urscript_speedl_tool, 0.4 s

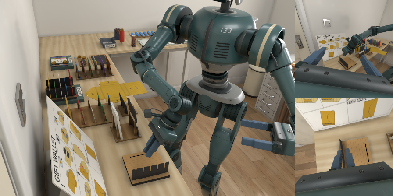R 33 650 685, -48 85 -20, -38 1 93, 13. L 304 458 579, -95 7 32, 33 19 93, 110. Base. Camera 773, 2 53 85, 100 -5 0

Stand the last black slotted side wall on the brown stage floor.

speedl(in_tool([0.114, 0.186, -0.075, 0.37, -0.05, -0.54]), a=5) # right
rq_move(210) # right
speedl(in_tool([0.000, 0.000, 0.000, 0.00, 0.00, 0.00]), a=5) # left
rq_move(0) # left
set_base([0.000, 0.000, 0.000])
